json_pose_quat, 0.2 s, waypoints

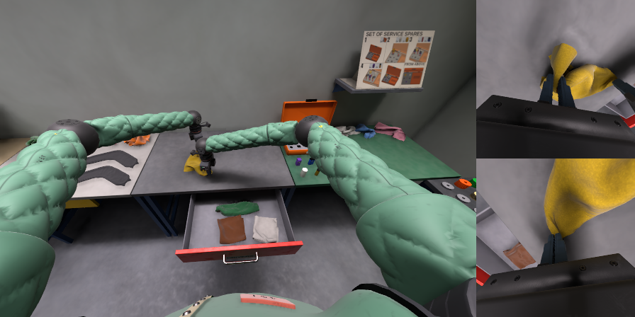R 785 112 845, 0 0 -100, 97 -24 0, 1. L 955 173 908, 0 0 -100, -94 -35 0, 11. Base. Head -5 44. Camera 151 -5 1578, 71 -6 -70, -9 -100 0
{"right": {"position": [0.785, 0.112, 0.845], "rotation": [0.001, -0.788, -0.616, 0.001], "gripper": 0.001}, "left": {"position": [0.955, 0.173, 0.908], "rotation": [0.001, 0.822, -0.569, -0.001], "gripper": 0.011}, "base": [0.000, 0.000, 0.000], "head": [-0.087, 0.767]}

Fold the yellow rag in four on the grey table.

{"right": {"position": [0.789, 0.098, 0.846], "rotation": [0.001, -0.783, -0.622, 0.002], "gripper": 0.000}, "left": {"position": [0.970, 0.168, 0.894], "rotation": [0.000, 0.812, -0.583, 0.003], "gripper": 0.007}, "head": [-0.090, 0.769]}
